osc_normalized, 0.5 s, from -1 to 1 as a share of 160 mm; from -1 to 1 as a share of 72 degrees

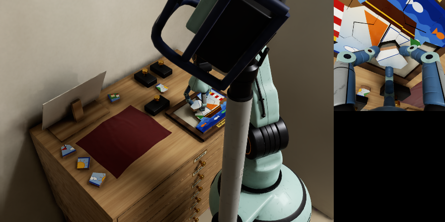R 362 -163 49, -1 0 -100, -2 100 0, 43, tips 0 -29 147, 25 15 147, -26 15 146. Base. Camera -316 697 1027, 52 -51 -69, -70 -71 0

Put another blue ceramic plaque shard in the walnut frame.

[-0.021, -0.014, -0.070, 0.000, 0.000, 0.008, 0.61, 0.000, 0.000, 0.000, 0.000, 0.000, 0.000, 0.000, 0.000, 0.000, 0.000, 0.000, 0.000]
